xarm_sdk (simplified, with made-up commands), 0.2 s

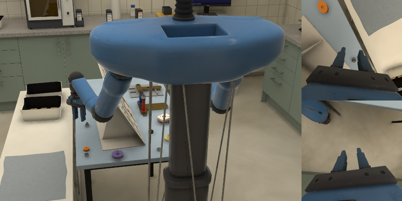R 599 -306 107, 0 0 -100, 94 34 0, 33. L 565 428 107, 0 0 -100, 60 80 0, 39. Base. Camera -1301 298 1065, 90 -12 -42, -13 -99 0
right.set_servo_cartesian([599.3, -306.2, 107.3, 180.0, -0.1, 109.9])
right.set_gripper_position(298)
left.set_servo_cartesian([565.4, 428.2, 107.4, 180.0, -0.2, 143.4])
left.set_gripper_position(355)
base.move(0.0, 0.0, 0.0)

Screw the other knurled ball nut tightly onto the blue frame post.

right.set_servo_cartesian([599.8, -307.9, 106.4, 180.0, -0.2, 109.9])
left.set_servo_cartesian([565.8, 426.6, 107.9, 179.9, -0.2, 143.4])
base.move(13.2, 42.4, -4.8)
